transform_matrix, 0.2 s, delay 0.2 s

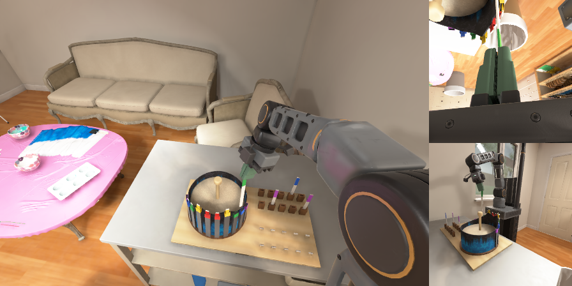R 406 146 1125, -19 26 -95, -79 -61 -1, 1. Base. Camera 23 180 1574, 74 12 -66, 16 -99 0
matrix: 0.578 -0.794 -0.187 0.406 -0.751 -0.607 0.259 0.146 -0.319 -0.009 -0.948 1.125; gripper: 0.001
base: 0.000 0.000 0.000

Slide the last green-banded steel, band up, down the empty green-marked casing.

matrix: 0.599 -0.776 -0.200 0.393 -0.730 -0.631 0.261 0.158 -0.329 -0.010 -0.944 1.118; gripper: 0.000
